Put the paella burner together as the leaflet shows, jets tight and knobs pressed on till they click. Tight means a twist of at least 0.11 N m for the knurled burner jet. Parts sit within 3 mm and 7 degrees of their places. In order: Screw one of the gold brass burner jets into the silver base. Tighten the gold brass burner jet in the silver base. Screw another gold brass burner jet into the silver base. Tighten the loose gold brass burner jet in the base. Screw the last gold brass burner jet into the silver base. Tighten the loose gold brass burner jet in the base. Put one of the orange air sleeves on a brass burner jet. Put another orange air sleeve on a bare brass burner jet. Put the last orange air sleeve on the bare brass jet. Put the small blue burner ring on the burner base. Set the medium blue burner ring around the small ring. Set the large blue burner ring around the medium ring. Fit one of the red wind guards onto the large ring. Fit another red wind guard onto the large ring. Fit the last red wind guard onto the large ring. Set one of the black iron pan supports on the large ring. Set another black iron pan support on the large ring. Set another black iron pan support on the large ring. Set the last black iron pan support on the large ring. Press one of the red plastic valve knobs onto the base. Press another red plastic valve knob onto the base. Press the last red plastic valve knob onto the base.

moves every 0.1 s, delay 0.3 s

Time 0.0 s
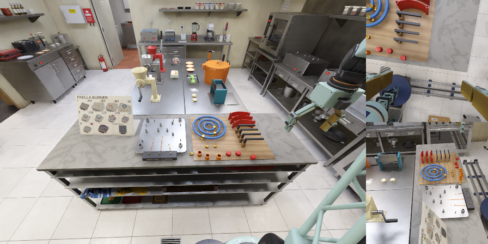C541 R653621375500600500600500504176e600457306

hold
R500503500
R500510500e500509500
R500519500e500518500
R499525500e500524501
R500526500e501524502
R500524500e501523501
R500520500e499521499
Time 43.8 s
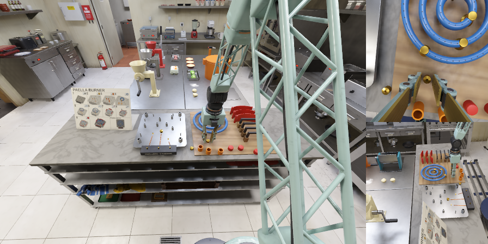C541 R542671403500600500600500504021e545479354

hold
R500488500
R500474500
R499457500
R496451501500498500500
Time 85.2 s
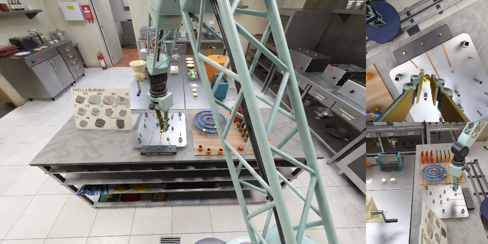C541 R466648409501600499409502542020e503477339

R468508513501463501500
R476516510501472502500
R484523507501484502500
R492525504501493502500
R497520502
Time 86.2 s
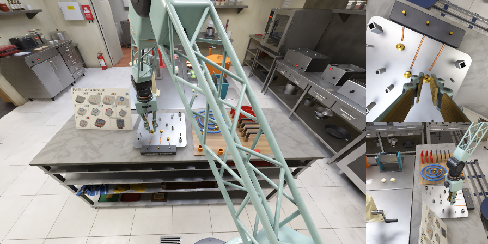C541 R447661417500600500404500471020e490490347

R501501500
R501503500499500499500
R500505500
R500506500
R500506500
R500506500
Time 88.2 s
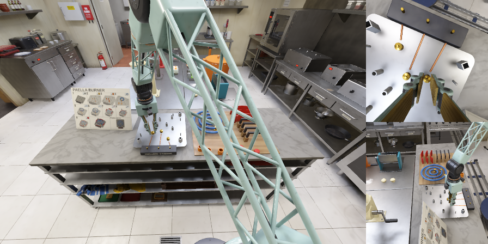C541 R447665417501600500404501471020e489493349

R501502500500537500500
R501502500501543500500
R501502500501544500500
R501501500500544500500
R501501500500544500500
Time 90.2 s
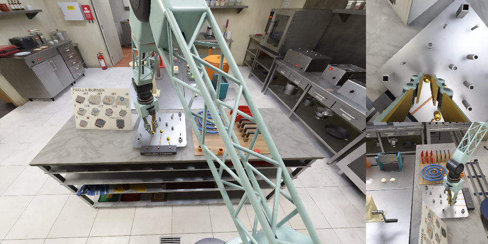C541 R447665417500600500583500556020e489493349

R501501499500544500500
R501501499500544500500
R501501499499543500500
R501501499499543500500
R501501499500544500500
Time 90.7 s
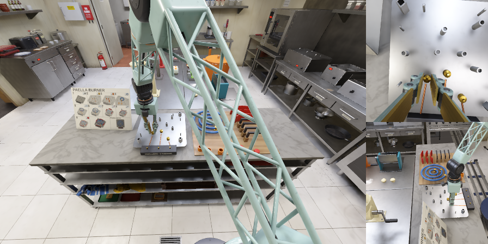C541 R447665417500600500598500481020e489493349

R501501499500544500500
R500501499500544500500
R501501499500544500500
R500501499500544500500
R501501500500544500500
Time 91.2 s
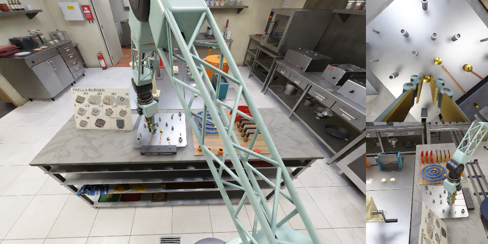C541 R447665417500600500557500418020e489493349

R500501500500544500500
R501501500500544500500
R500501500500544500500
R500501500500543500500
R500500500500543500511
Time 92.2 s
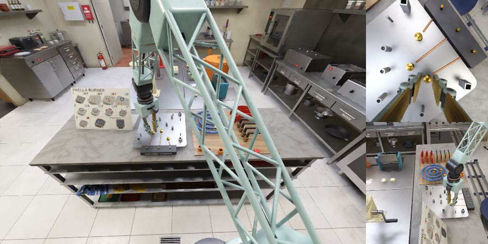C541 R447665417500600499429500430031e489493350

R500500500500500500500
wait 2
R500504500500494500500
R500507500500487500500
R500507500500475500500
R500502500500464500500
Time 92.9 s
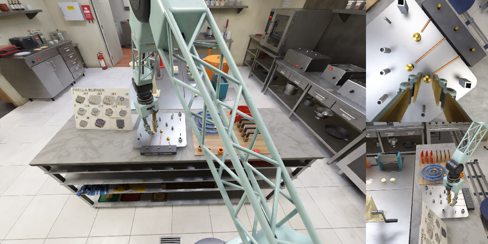C541 R447665417500600499429500429031e489493350

R500500500500458500500
R499500500500457501500
R499500500500458501500
R500500500500459500500
R500500500500458500500
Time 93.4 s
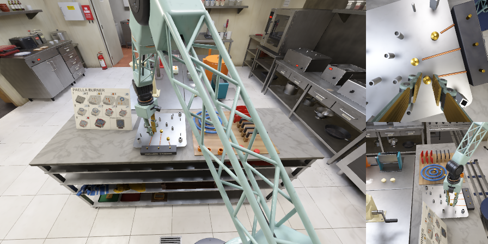C541 R447667417501600500477500403031e488494350

R500500500500458500500
R501500500500458500500
R500500500500458500500
R500500500500458500500
R500500500500458500500
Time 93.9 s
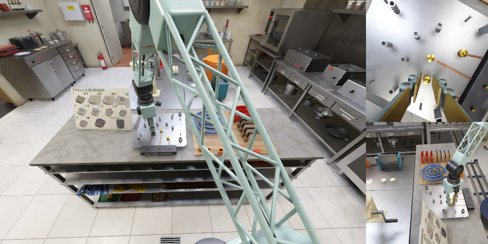C541 R447667417500600500550500414031e488494350

R500500500500458500500
R500500500499458500500
R500500500499458500500
R500500500500458500500
R500500500500459500500
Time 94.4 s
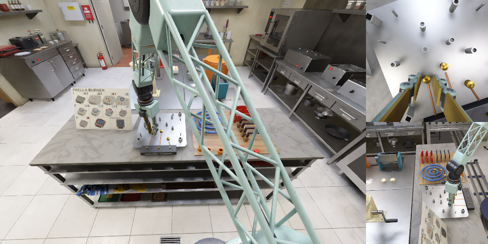C541 R447667417500600500596500472031e488494350

R500500500500459500500
R500500501500458500500
R500500500500458500500
R500500500500458500500
R500500500500458500500
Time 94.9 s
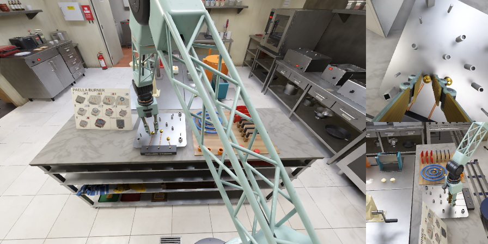C541 R447667417501600500589500545031e488494350

R500500500500458500500
R500500500500458500500
R500500500500458500500
R500500500500458500500
R500500500500458500500
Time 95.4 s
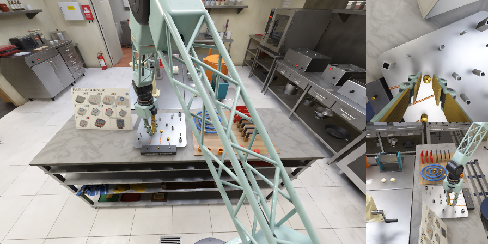C541 R447667417501600500534500594031e488494350

R500500500499458500500
R500500500499458500500
R500500500500458500500
R500500500500458500500
R500500500500458500500
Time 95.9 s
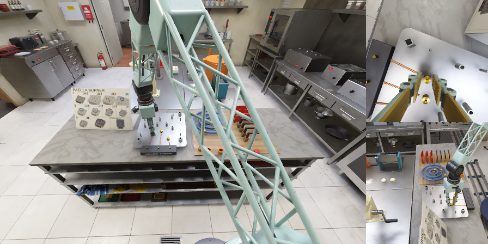C541 R447667417501600499460501591031e488494350

R500500500500458500500
R500500500500458501500
R500500500500458500500
R500500500500459500500
R500500500500458500500
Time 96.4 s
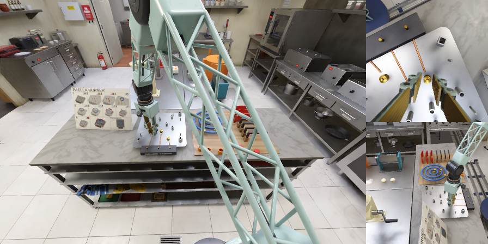C541 R447667417501600500408501538031e488494350

R500500500500463500500
R500500500500478500500
hold
hold
R500500500499501500468
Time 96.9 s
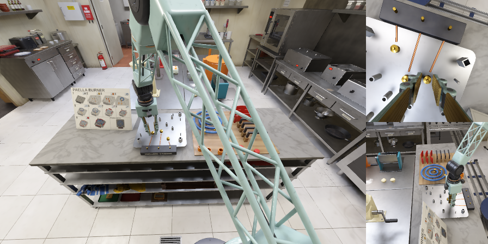C541 R447667417500600500405500470031e488494350

hold
R500500500500500500500
hold
hold
hold
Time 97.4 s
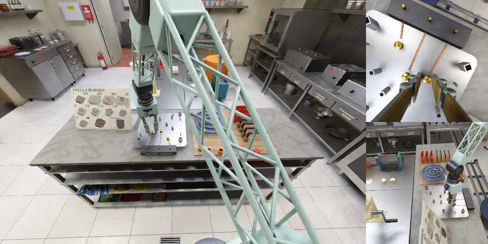C541 R447667417501600499405500468025e488494350

hold
hold
R501500500500517500500
R501500500500534500500
R501500500500543500500
R500500500500543500500
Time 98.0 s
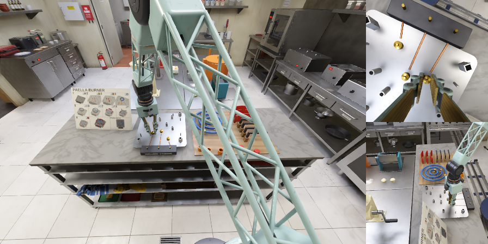C541 R447667417500600500405500469020e488494350

R501500500500544500500
R501499500500544500500
R501499500500543500500
R501499500500543500500
R501499500500543500500
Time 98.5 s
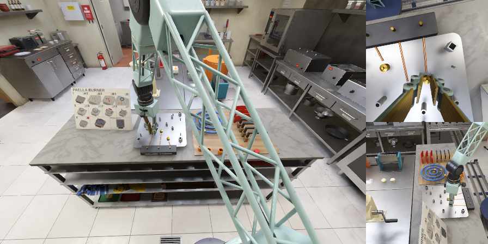C541 R447667417500600500410500543020e488494350

R501499500500543499500
R501499500500543499500
R501499500500543500500
R501499500500543500500
R501499500500543500500
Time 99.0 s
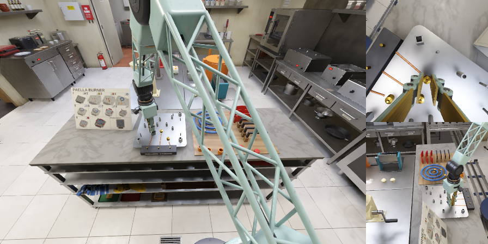C541 R447667417501600500473500596020e488494350

R501499500500543499500
R501499500500543500500
R501499500500543499500
R501499500500543500500
R501499499500543499500
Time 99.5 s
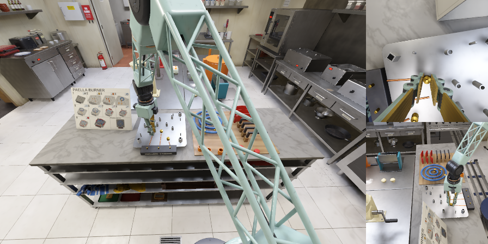C541 R447667417500600500541500591020e488494350

R501499499500543500500
R501499499500542500500
R501499499500542500500
R501499499500543499500
R501499499500543500500
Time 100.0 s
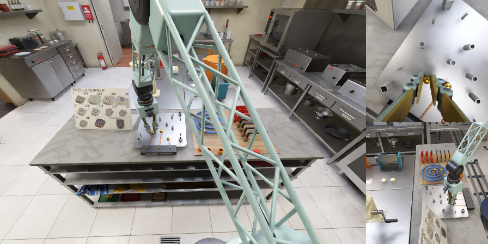C541 R447667417500600500593500537020e488494350

R501499499500543500500
R501499499500543500500
R501499499499543500500
R501499499499543500500
R500499499500543500500
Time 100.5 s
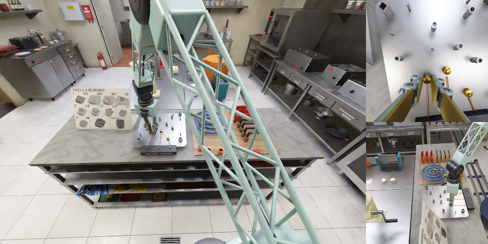C541 R447667417500600500592500462020e488494350

R500499499500542499500
R500499500500542500500
R501499500500543500500
R501499500500543500500
R500499500500543500500
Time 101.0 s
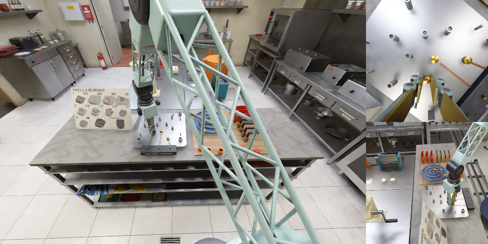C541 R447667417501600500540500408020e488494350

R500499500500542500500
R500499500500543500500
R500499500500543500500
R500499500500538500512
R500499500500522500500
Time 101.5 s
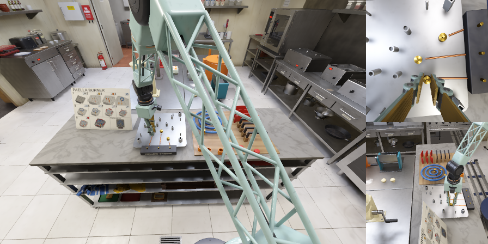C541 R447667417500600500465500406020e488494350

R501499500500508500500
R500500500
hold
hold
hold
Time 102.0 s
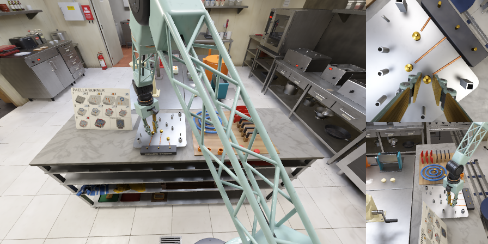C541 R447667417500600500428500430032e488494350

R500500500500482500500
R500500500500465500500
R500500500500457500500
R500500500500457500500
R500500500500457500500
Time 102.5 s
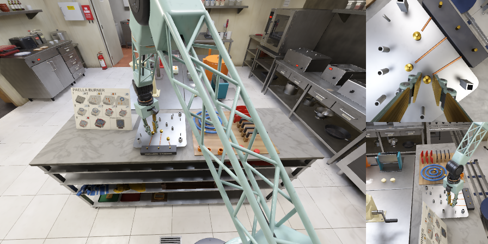C541 R447667417500600500441500420032e488494350

R500500500500457500500
R500500500500458500500
R500500500500458500500
R500500500499457500500
R500500500499457500500
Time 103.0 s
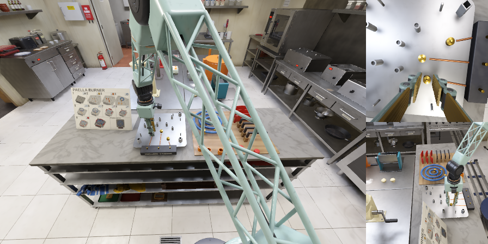C541 R447667417501600500514500401032e488494350

R500500500500457500500
R500500500500458500500
R500500500500458500500
R500500500500457500500
R500500500500457500500
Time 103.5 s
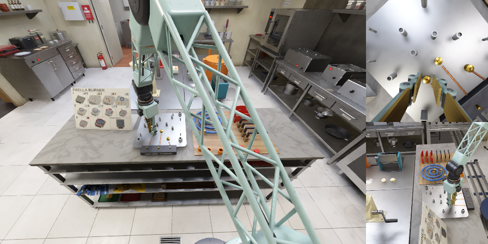C541 R447667417501600500579500438032e488494350

R500499500500457500500
R500500500499457500500
R500500500499457500500
R500500500500458500500
R500500500500458500500
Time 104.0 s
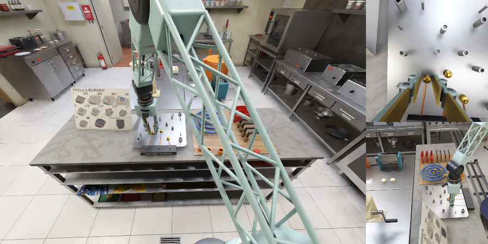C541 R447667417501600500599499511032e488494350

R500500500500457500500
R500500501500457500500
R500500500500458500500
R500499500500457500500
R500501500500457500500
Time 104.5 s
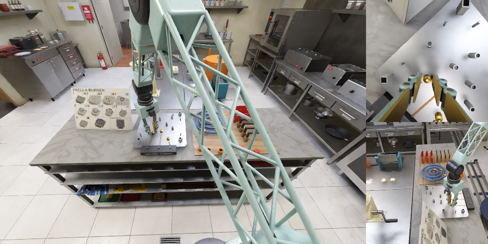C541 R447667417501600500564500577032e488494350

R500500500500458500500
R500500500500457500500
R500500500499457500500
R500500500499458500500
R500500500500458500500
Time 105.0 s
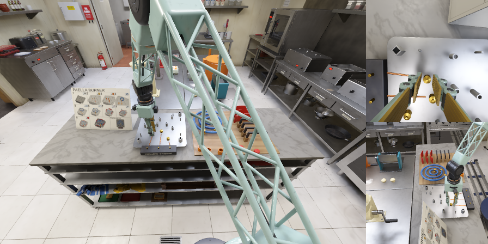C541 R447667417500600500492500600032e488494350

R500500500500458500500
R500500500500457500500
R500500500500457500500
R500500500500457501500
R500500500500457500500
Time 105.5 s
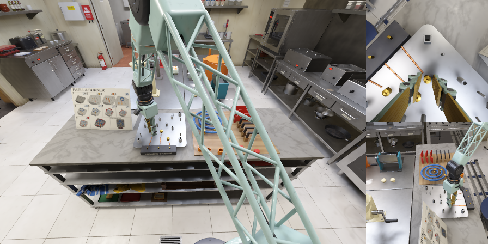C541 R447667417501600500425501566032e488494350

R501500500500457500500
R500500499500458500500
R500500500499463500500
R500500500499478500500
R500500500500492500500
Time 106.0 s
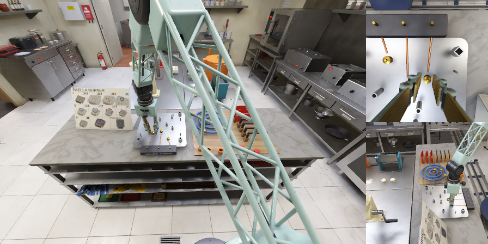C541 R447667417500600500400500495032e488494350

hold
R500500500500501500468
hold
R500500500500500500500
hold
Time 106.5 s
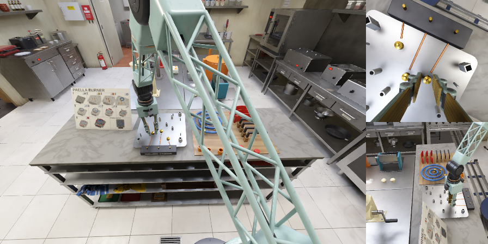C541 R447667417501600500405500468032e488494350

hold
hold
hold
hold
R500500501500517500500
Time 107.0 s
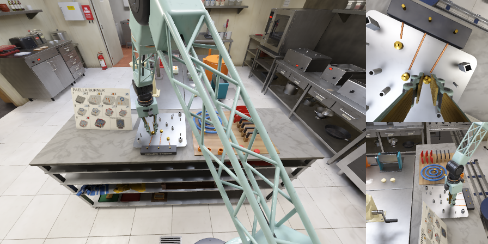C541 R447667417500600500405500468020e488494350

R500500501500535500500
R500500501500543500500
R501500501501543500500
R501500501501543500500
R501500501500543500500
R501500501500544500500
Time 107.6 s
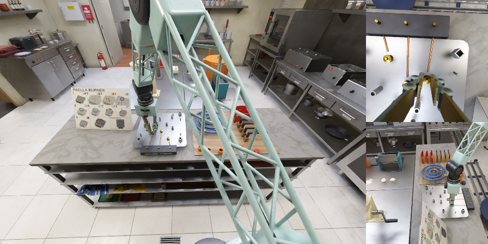C541 R447667416500600500402500521020e488494350

R501500501500544500500
R501500500501543499500
R501500500500543499500
R502500500500543499500
R502500500500543500500
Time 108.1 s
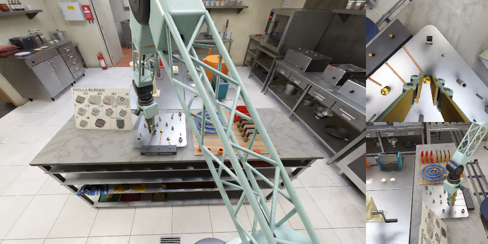C541 R447667417500600500445500583020e488494350

R502500500500544500500
R502500500500544499500
R502500500500543499500
R502500499500543500500
R502500499500544500500
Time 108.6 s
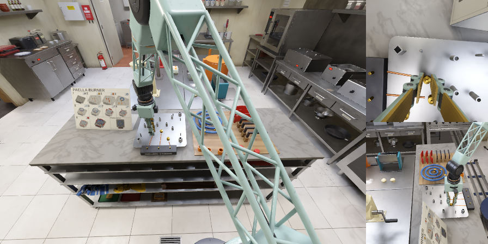C541 R447667417500600500518500598020e488494350

R502500499500544499500
R502500499499543499500
R502499499499543500500
R501499499500543500500
R501499499500543499500
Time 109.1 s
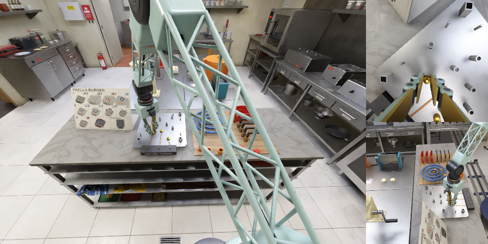C541 R447667417500600500582500558020e488494350

R501499499499544500500
R501499499499544500500
R501499499500543500500
R501499499500543499500
R501499499500544500500
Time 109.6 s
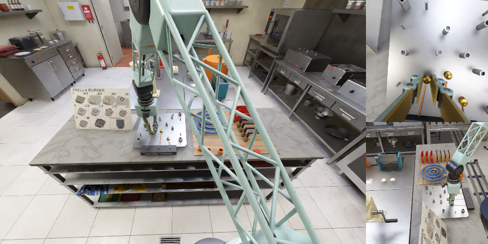C541 R447667417500600500599500484020e488494350

R500499499499543500500
R500499499500543500500
R500499499500543500500
R500499499500542500500
R500499499499543500500
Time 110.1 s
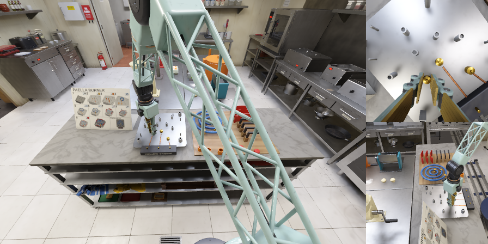C541 R447667417500600500559500420020e488494350

R500499499500543500500
R500499500500543500500
R500499500500543500500
R500499500500543500500
R500499500500542500500
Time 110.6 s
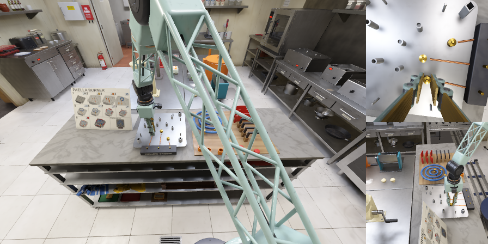C541 R447667417501600500487500401020e488494350

R500499500500537500511
R500499500500522500500
R500499500500508500500
hold
hold
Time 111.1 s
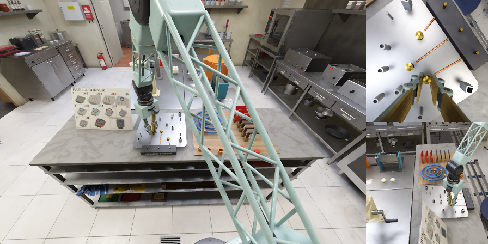C541 R447667417501600500429500429021e488494350

hold
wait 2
R500500500500483500500
R500500500500466500500
R500500500500457500500
R500500500500457500500
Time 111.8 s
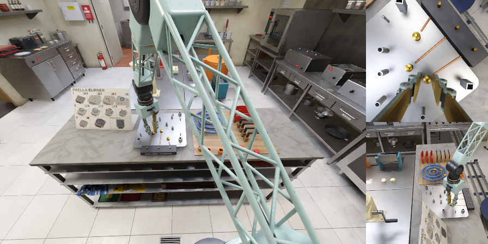C541 R447667417501600500430500429032e488494350

R500500500500457500500
R500500500500457500500
R500500500500457500500
R500500500499458500500
R500500500499458500500
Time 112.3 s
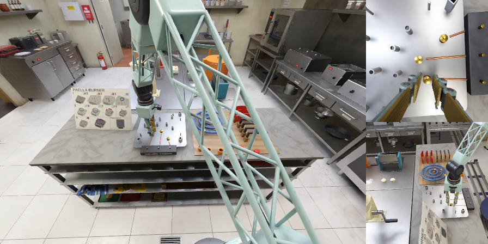C541 R447667417501600500498500400032e488494350

R500500500500457500500
R500500500500457501500
R500500500500458500500
R500500501500458500500
R500500500500457500500
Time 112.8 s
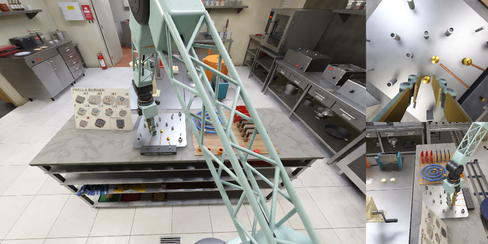C541 R447667417501600500568500427032e488494350

R500500500500457500500
R500500500500459500500
R500500500500472500500
R500500500500488500500
R500500500
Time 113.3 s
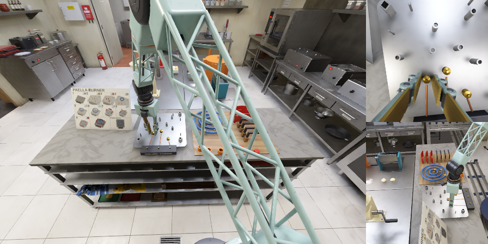C541 R447667417500600500600500495032e488494350

R500500500500500500468
hold
R500500500
hold
hold
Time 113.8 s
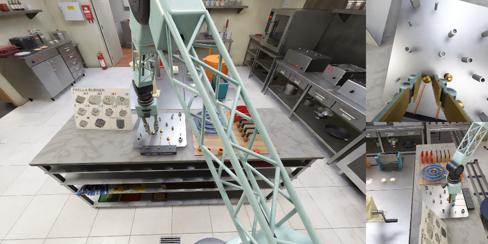C541 R447667417500600500599500513032e488494350

hold
hold
hold
R501499500500517500500
R501499500500535500500
R501499500500543500500
